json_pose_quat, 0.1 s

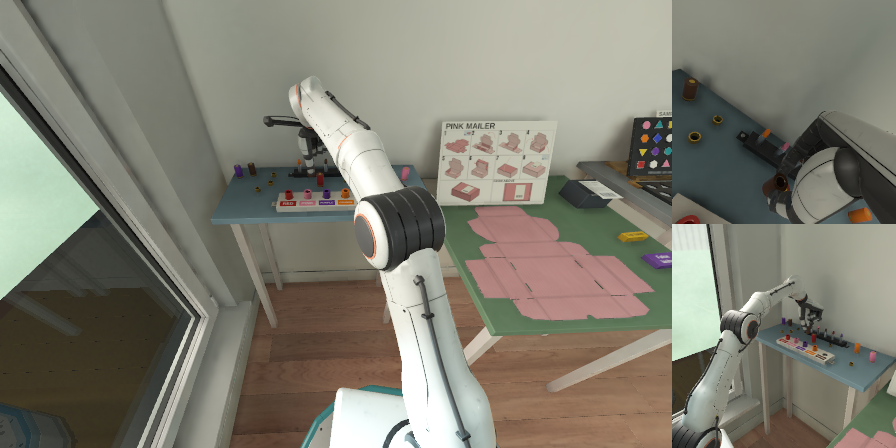R 771 358 94, 4 1 -100, 99 16 4, 8, tips 22 44 177, 23 86 178, 9 62 95, -14 58 84, -30 58 76. Base. Camera 25 169 515, 73 10 -68, 13 -99 0
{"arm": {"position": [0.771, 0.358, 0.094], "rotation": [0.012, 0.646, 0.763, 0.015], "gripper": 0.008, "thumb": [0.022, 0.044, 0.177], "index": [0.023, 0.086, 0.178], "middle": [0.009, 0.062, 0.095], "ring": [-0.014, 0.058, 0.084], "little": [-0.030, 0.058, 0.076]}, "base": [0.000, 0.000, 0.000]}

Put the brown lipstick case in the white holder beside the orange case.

{"arm": {"position": [0.760, 0.315, 0.106], "rotation": [0.011, 0.646, 0.763, 0.014], "gripper": 0.000, "thumb": [0.023, 0.056, 0.174], "index": [0.024, 0.075, 0.175], "middle": [0.009, 0.062, 0.091], "ring": [-0.015, 0.058, 0.082], "little": [-0.030, 0.059, 0.073]}}
